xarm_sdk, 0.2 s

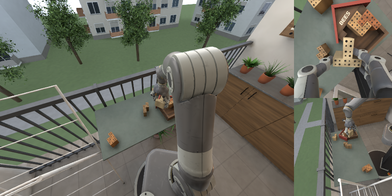R 535 148 177, 0 0 -100, -31 -95 0, 77, tips 0 -39 177, 30 34 181, 0 62 179, -30 66 178. Base. Camera 17 169 806, 64 10 -76, 16 -99 0
arm.set_servo_cartesian([535.4, 147.8, 176.7, -179.9, 0.1, -18.2])
arm.set_gripper_position(431)
arm.move_thumb(0.0, -38.9, 176.8)
arm.move_index(30.3, 33.6, 181.3)
arm.move_middle(0.0, 61.5, 179.2)
arm.move_ring(-30.3, 66.4, 178.4)
base.move(0.0, 0.0, 0.0)

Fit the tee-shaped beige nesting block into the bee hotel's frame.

arm.set_servo_cartesian([544.1, 125.0, 176.6, -180.3, -0.1, -33.7])
arm.set_gripper_position(347)
arm.move_thumb(0.0, -20.0, 172.3)
arm.move_index(30.3, 22.4, 179.2)
arm.move_middle(0.0, 45.7, 179.1)
arm.move_ring(-30.3, 66.1, 178.5)
base.move(-0.1, 0.0, 0.0)
